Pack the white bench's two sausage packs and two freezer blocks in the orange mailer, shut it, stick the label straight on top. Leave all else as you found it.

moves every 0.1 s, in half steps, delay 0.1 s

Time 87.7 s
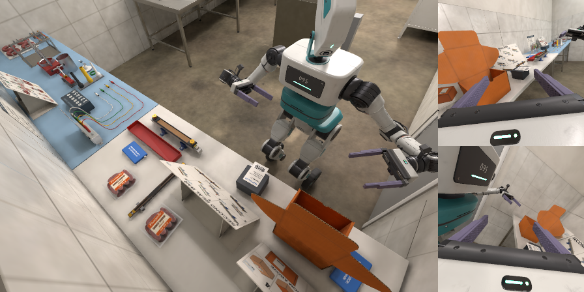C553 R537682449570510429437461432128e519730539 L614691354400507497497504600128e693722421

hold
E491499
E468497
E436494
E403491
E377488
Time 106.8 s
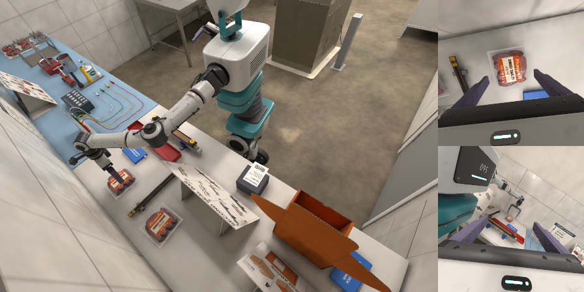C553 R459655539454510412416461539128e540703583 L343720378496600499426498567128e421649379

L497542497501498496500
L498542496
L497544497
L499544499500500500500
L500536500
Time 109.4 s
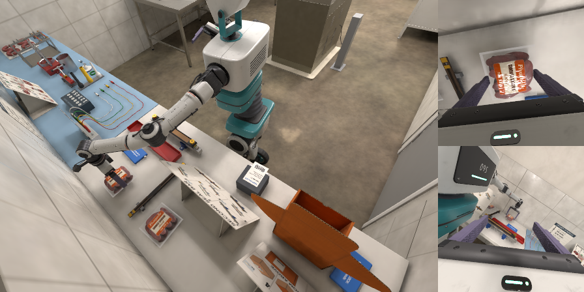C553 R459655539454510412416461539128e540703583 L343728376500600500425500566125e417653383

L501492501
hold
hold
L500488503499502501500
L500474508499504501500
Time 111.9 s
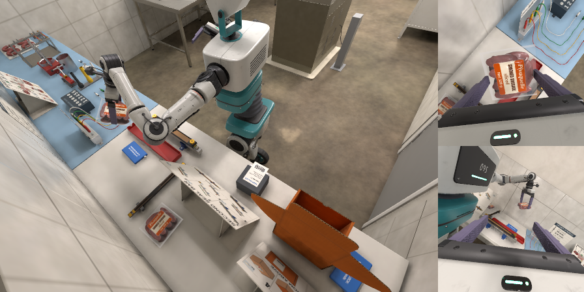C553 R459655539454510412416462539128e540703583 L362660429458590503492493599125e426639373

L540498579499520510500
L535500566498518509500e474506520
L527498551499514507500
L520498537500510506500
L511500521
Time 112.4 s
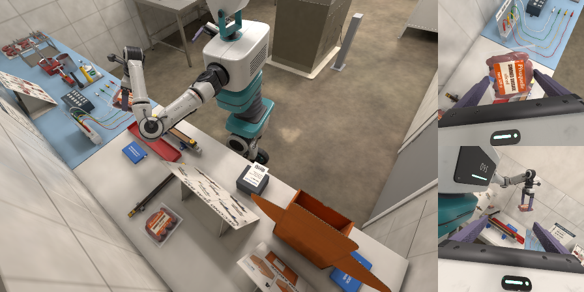C553 R459655539454510412416461539128e540703583 L372660448450586509510496599125e419641379

hold
hold
hold
hold
B499500504
B497500512
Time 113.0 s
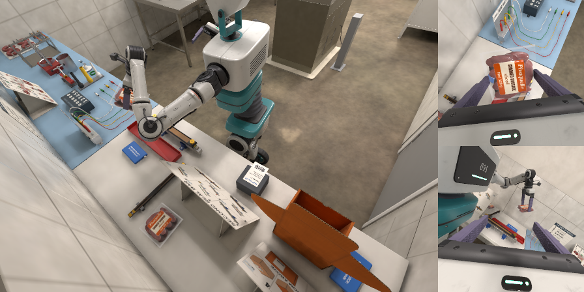C553 R459655539454510412416461539128e540703583 L373660449450586509510496599125e419641380

B494500521
B491500529
L503496497 B489500536
B488499544
B486499551
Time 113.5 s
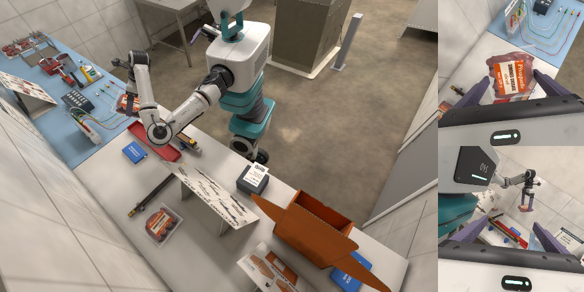C553 R457655531464510407413462530128e531703583 L381660432449586504500496600125e437641366

R500500500 L500498500 B484499558
L502498499 B482499563
R500500497 B480499568
B479499573
L502498499 B478498577
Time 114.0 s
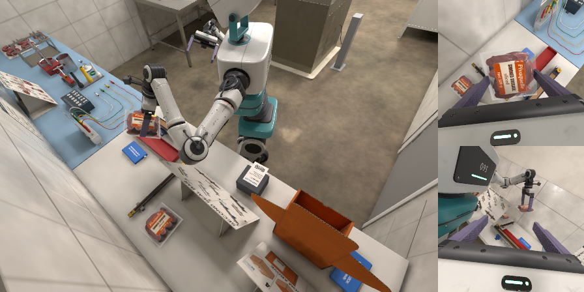C553 R455655514484510402408462511128e519703581 L401660402450586493479496598125e467641350

B478498579
B477498581
R501498502500500500500 B477498582
B477498582
B477499581
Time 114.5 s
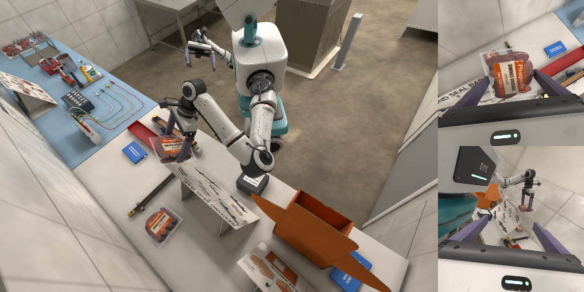C553 R460655490514510401409462483128e500703573 L442660366454586479451495587125e520641337

B477499580
B478499577
B479498573
B481498569
B482499565
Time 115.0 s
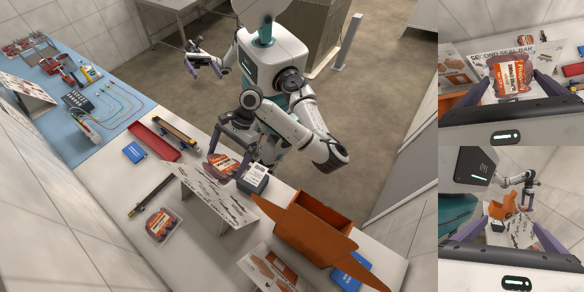C553 R471655468543510410418462457128e484703560 L490660345462586466428495569125e573641340

B483499559
L500498500 B485499552
B487500545
R498502501 B490500538
L498498499 B492500530
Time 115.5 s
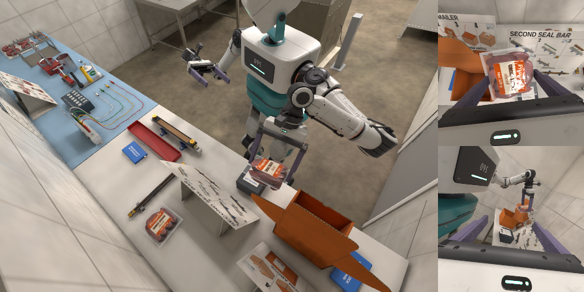C553 R483655455562510422430462440128e475703546 L530660340471586458414495550125e614641355

L497498501 B494500522
B496500514
R499500502 L497498501 B499500507
B505500510
B514500523
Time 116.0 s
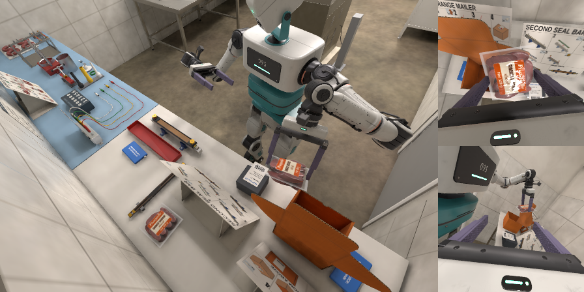C553 R487655452567510426434461436128e474703543 L540660339474586457411495545125e621641358

L501500498 B524501540
B532501554
R500500496 L503500497 B537502563
B539502567
B538503566
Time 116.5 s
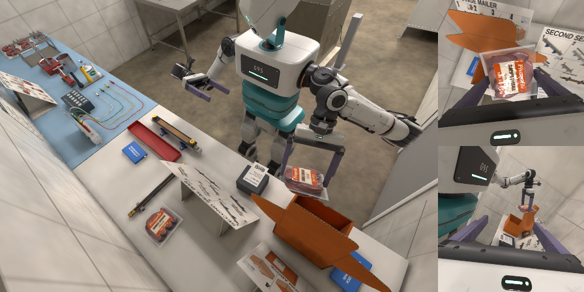C553 R483655431577510437445462426128e455703520 L554660329481586453405496530125e631641360

B535502560
B529502549
B521501536
L497496503 B511500520
R500498506
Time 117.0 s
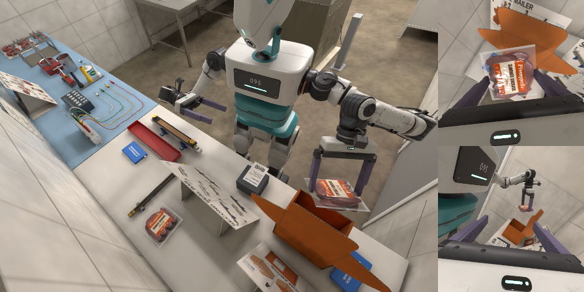C553 R483655404589510455462462416128e438703485 L573660318491586450401496510125e642641365

L497496503
hold
hold
hold
hold
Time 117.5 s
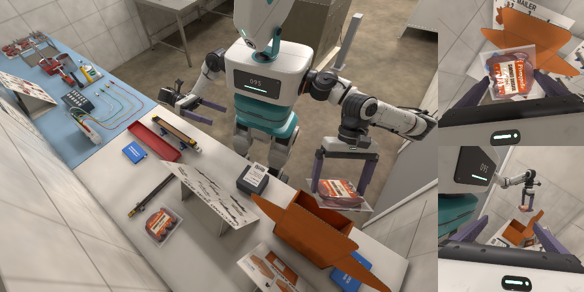C553 R483655403589510456462462416128e437703484 L574660318492586450401496509125e642642365

hold
R482502487504510498481 L499502499501502499500
R462504470510520495500 L497508497501506499500
R450506460514526494500 L496516496504510498500
R443508453515532495500 L495524493507512495500
R439508452517534494500 L493532490508516494500
